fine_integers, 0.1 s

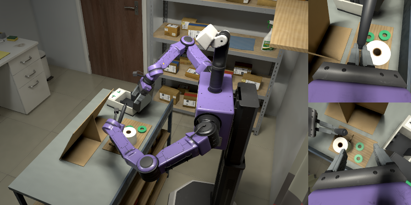R 487 -125 242, 53 23 -82, 40 -92 0, 75. L 559 24 140, 11 -76 -64, -97 5 -22, 11. Base. Camera 138 1151 1222, 15 -78 -61, -98 -18 0
48718,-12514,24242,-28218,-5879,-8913,7500,55926,2389,13995,16260,-18915,9871,1064,0,0,0

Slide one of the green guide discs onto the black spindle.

46957,-10270,18139,-27667,-7181,-8747,7500,53247,3389,15519,14965,-17148,10377,0,3,0,0
